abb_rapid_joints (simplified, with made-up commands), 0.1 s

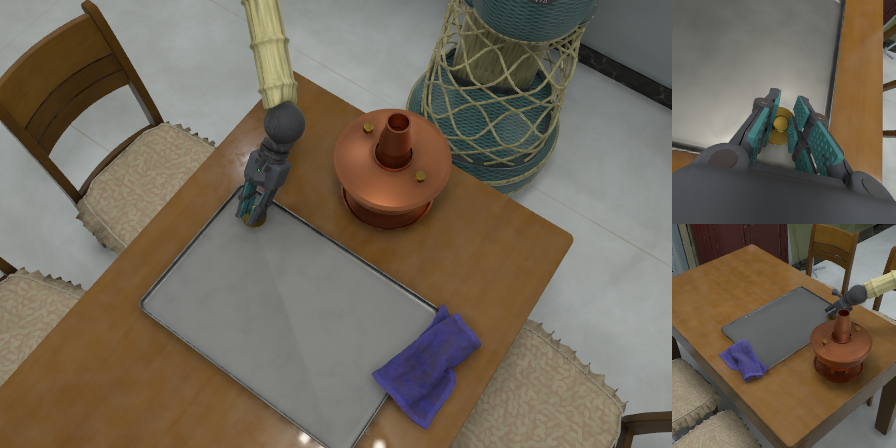R joints 130 58 29 98 64 42 75, 857 -567 841, 59 -25 -77, -39 -92 0, 20. Torso joints 523. Camera 1433 -250 2181, -40 -8 -91, -21 98 0
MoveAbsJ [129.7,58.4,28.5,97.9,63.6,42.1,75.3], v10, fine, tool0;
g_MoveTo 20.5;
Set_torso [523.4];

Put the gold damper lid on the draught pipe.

MoveAbsJ [132.4,58.5,28.5,98.9,65.8,43.9,73.5], v150, fine, tool0;
g_MoveTo 0.3;
